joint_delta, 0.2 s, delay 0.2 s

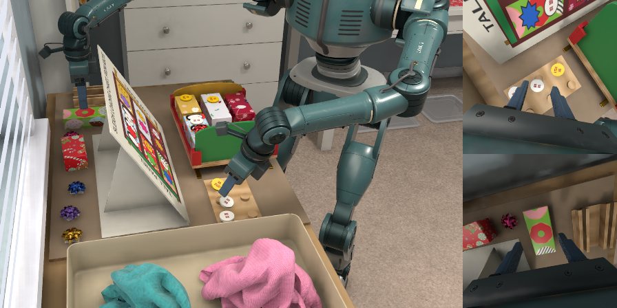R joints 86 73 -99 70 -87 78 44, 453 -557 93, 1 0 -100, -73 -68 -1, 72. L joints 76 10 -86 58 -83 66 130, 561 -29 74, -2 -43 -90, -100 3 1, 45. Torso joints 358. Base. Camera 1417 414 817, -73 -38 -56, -48 87 4

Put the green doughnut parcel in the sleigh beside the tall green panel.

R442484491475513435488500 B500500500
